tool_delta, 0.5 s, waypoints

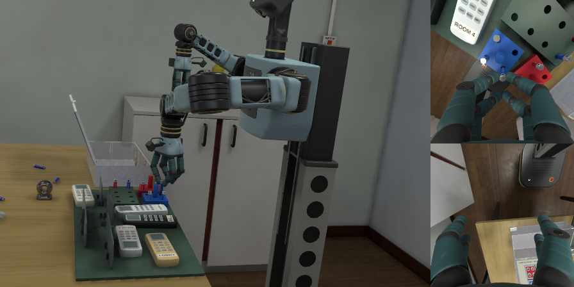R -108 254 1915, 0 100 0, 19 0 -98, 112, tips 19 -66 131, 19 66 131, -19 66 131, -19 -66 131. L -97 454 1414, 0 100 -1, -78 1 63, 5, tips 19 11 130, 19 -10 131, -19 -5 130, -19 6 130. Base. Camera 525, 2 23 97, 99 -10 0

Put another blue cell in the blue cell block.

R500500500500500500500t500500500i500500500r500500500 L500500515500500500495t500493497i500513495m500511494r500489494
